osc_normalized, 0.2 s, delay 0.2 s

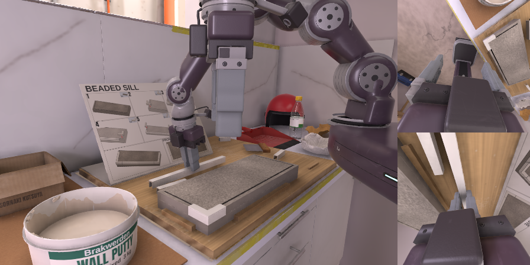R 459 -301 55, -15 -17 -97, 73 -68 1, 15. L 406 82 256, 0 0 -100, 0 -100 0, 94. Base. Camera 440 421 312, 0 -98 -22, -100 0 1

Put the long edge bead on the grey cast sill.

[-0.187, 0.144, 0.068, -0.030, -0.027, -0.010, 1.00, -0.003, 0.001, 0.001, 0.000, 0.000, 0.000, -1.00, 0.000, 0.000, 0.000]
